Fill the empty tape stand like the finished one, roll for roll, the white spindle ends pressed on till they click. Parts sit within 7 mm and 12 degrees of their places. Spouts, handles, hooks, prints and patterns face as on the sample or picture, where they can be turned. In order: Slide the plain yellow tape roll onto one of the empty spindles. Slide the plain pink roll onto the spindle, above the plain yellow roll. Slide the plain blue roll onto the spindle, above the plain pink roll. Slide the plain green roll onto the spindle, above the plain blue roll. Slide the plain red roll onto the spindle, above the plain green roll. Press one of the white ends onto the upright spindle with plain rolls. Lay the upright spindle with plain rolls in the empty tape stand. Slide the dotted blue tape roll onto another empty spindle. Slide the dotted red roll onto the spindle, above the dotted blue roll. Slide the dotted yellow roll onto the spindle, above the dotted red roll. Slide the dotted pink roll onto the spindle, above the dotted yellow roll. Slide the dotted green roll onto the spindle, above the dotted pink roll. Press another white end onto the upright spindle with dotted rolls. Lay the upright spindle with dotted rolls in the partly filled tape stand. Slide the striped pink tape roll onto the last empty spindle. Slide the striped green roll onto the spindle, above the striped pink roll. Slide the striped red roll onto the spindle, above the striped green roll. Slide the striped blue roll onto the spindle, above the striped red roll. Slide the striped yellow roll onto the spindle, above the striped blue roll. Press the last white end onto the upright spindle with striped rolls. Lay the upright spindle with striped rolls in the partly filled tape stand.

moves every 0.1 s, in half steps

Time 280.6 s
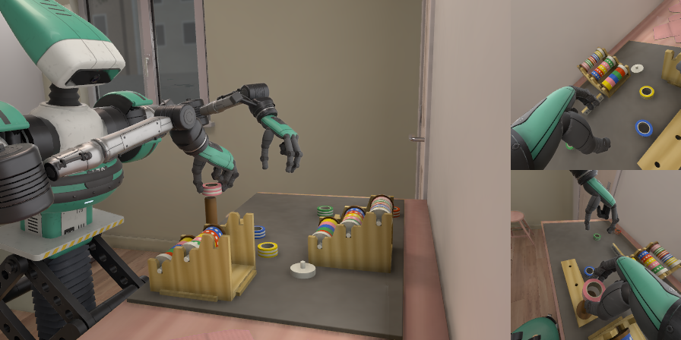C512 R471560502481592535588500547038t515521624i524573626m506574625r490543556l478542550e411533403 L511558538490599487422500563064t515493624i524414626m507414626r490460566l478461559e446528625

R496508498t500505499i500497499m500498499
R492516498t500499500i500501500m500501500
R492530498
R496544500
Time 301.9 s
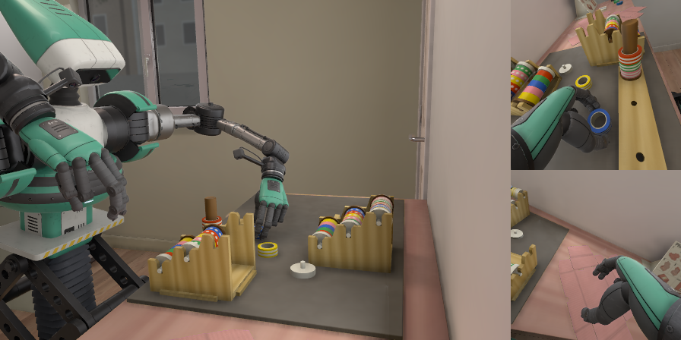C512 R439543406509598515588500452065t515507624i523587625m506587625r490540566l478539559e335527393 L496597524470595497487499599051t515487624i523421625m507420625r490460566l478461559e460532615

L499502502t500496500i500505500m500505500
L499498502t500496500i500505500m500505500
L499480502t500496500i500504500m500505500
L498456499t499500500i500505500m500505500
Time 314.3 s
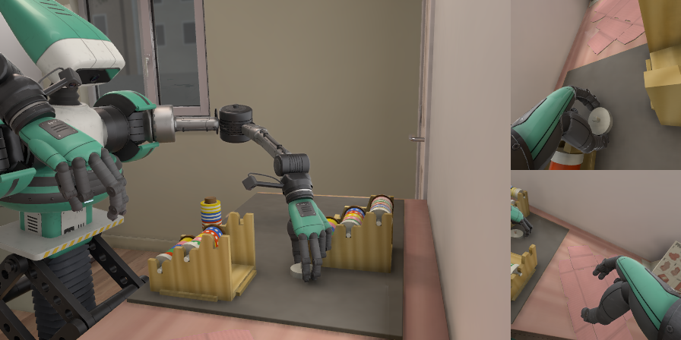C512 R439543406509598515588500452065t515507624i523587625m506587625r490540566l478539559e335526393 L519598466501600502477499597057t515488624i524416625m507416625r490460566l479461560e484531566

hold
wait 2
L499504502t500494500i500506500m500505500
L499500502t500488500i500511500m500511500
Lt500488500i500512500m500512500
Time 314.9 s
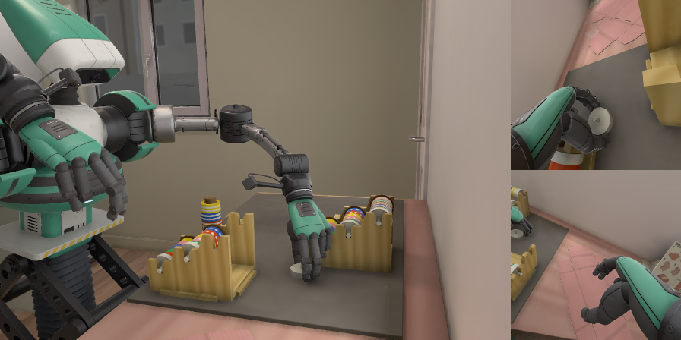C512 R439543405509598515588500452065t515507624i523587625m506587625r490540566l478539559e335526393 L519598466501600501477499597050t515485624i524419625m507421625r490460566l478461560e484531566

Lt500493500i500512500
Lt501495499i499501499m500502499r500500499
L499498502t502481497i499506499m499507498r500500497l501499498
L497476501t503469492i498512497m499512496e500484504
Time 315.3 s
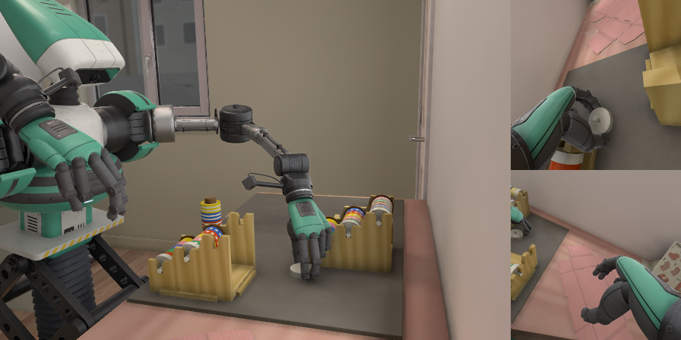C512 R439543406509598515588500452065t515507624i523587625m506587625r490540566l478539559e335526393 L519598466501600502478498597046t515484624i524422625m506423625r490460565l479461559e484531566

L497448501500502500500t502468492i498515498m499514496r500500497l501500497e499472506
L494422504500504500500t502468491i498517497m500517495r500500497l501500497e498466513
L488408507500506500500r500500497e496462518
L477406516500506500500r500500497l500500498e494464526
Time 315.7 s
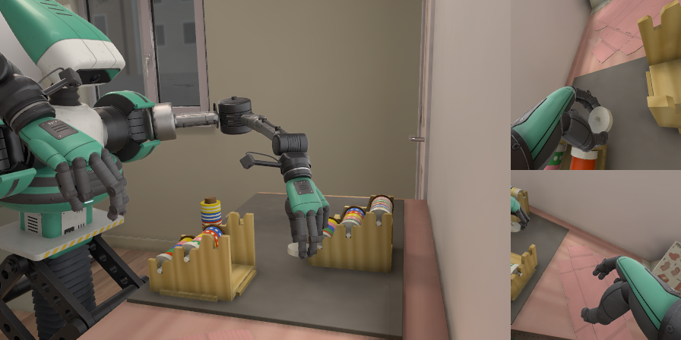C512 R439543405509598515588500452065t515507624i523587625m506587625r490540566l478539559e335527393 L517584467501600502480498598044t515482624i524423625m506423625r490460561l479461556e484525568

L469404523500506500500r500500497l500500498e492460531
L456414532499508502500
L443424539499510502500r500499497l500499498
L430436548501510503500
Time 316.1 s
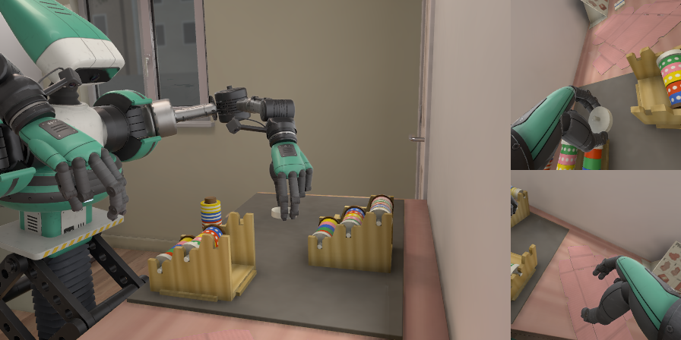C512 R439543405509598515588500452065t515507624i523587625m506587625r490540566l478539559e335526393 L510568472501600501484499599044t515482624i524423625m506423625r490460559l479460554e482518577

L422448556502510501500
L413462560502512501500r499499499l500499499e473486569
L410472563502512501500e470490572
L407476564501512503500e465500572
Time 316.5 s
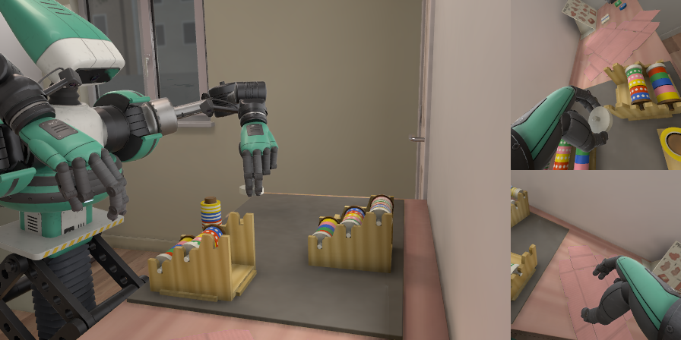C512 R439543405509598515588500452065t515507624i523587625m506587625r490540566l478539559e335526393 L494558483502600501492499600044t515482624i524423625m506423625r490459557l478459552e476515591

L407480564501512503500r500498499l500499499e463504569
L409486565501512503500
L413500560501510503500
L440520542501508503500
